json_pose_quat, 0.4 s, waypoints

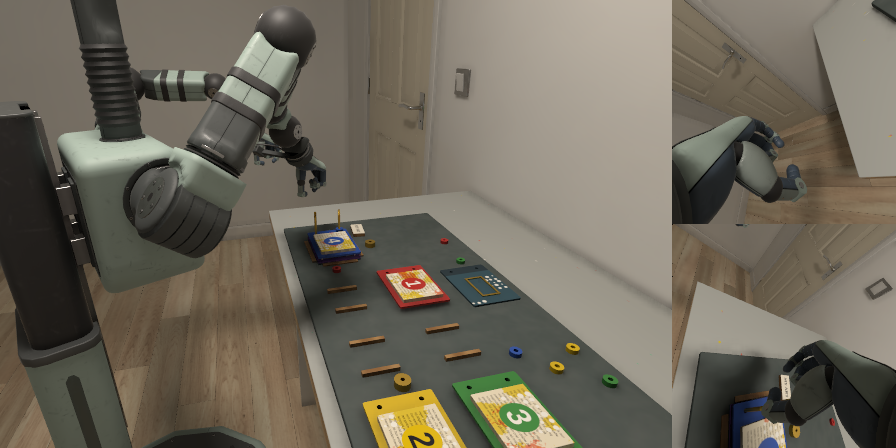R 458 74 126, 0 0 -100, 93 37 0, 15, tips 14 20 91, 14 59 91, 5 37 62, -8 34 55. L 502 373 135, 0 0 -100, -99 -17 0, 17, tips 14 -19 90, 14 -60 91, 6 -36 63, -8 -34 56. Base. Camera -79 -769 469, 54 74 -39, 80 -60 -2
{"right": {"position": [0.458, 0.074, 0.126], "rotation": [0.000, 0.560, 0.828, 0.001], "gripper": 0.015, "thumb": [0.014, 0.020, 0.091], "index": [0.014, 0.059, 0.091], "middle": [0.005, 0.037, 0.062], "ring": [-0.008, 0.034, 0.055]}, "left": {"position": [0.502, 0.373, 0.135], "rotation": [0.000, 0.765, -0.644, 0.000], "gripper": 0.017, "thumb": [0.014, -0.019, 0.090], "index": [0.014, -0.060, 0.091], "middle": [0.006, -0.036, 0.063], "ring": [-0.008, -0.034, 0.056]}, "base": [0.000, 0.000, 0.000]}

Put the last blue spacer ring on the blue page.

{"right": {"position": [0.460, -0.085, 0.108], "rotation": [-0.001, 0.631, 0.776, 0.001], "gripper": 0.016, "thumb": [0.014, 0.019, 0.091], "index": [0.014, 0.059, 0.092], "middle": [0.005, 0.037, 0.063]}, "left": {"position": [0.502, 0.372, 0.135], "rotation": [0.000, 0.765, -0.644, -0.001], "gripper": 0.018, "thumb": [0.014, -0.018, 0.090]}}
